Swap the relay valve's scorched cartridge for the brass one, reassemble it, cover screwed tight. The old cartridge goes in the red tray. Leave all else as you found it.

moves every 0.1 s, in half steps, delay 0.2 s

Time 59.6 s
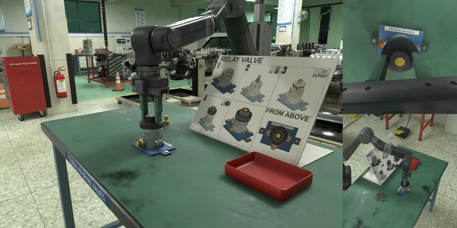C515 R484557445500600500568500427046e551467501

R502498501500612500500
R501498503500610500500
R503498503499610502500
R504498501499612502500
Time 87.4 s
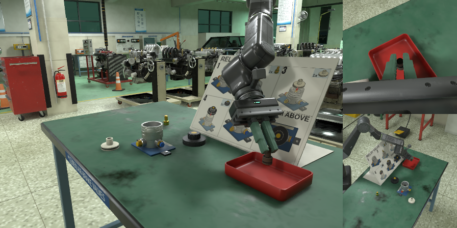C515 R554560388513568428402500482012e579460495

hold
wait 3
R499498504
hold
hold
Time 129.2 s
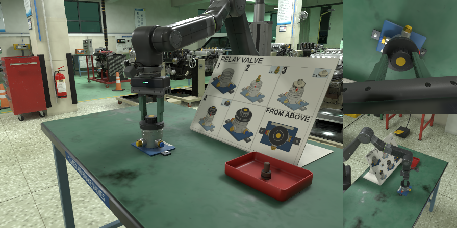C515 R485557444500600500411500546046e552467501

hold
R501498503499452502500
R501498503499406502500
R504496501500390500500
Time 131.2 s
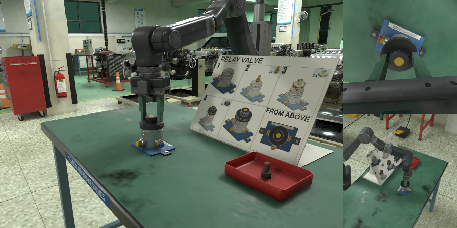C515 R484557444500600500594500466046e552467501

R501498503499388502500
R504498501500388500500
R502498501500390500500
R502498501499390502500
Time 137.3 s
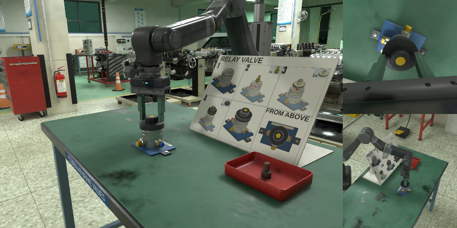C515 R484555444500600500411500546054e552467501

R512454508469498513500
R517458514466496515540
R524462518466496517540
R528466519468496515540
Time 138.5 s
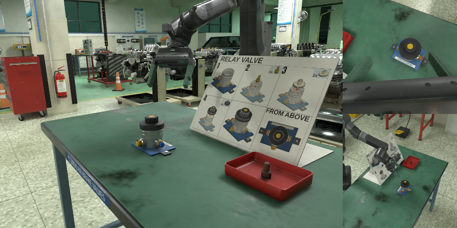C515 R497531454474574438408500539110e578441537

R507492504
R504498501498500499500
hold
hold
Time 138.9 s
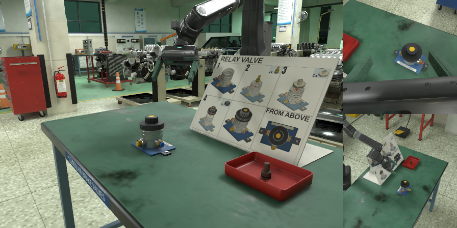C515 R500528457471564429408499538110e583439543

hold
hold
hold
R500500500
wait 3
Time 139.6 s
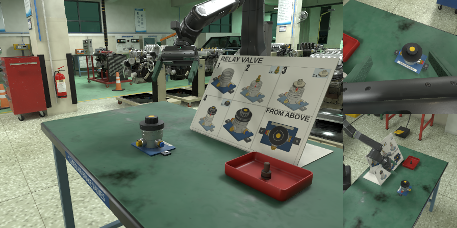C515 R500528457471565429408500538110e582439543

hold
hold
hold
hold
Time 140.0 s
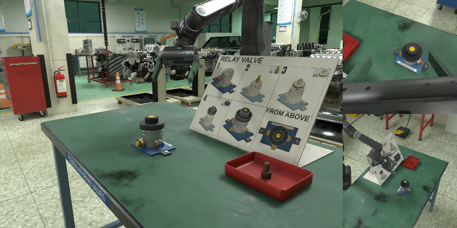C515 R500528457471565429408500538110e582439543

hold
hold
hold
hold
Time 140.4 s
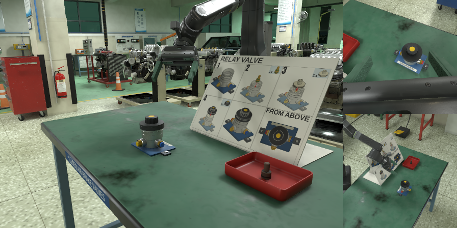C515 R500528457471565429408500538110e582439543

done
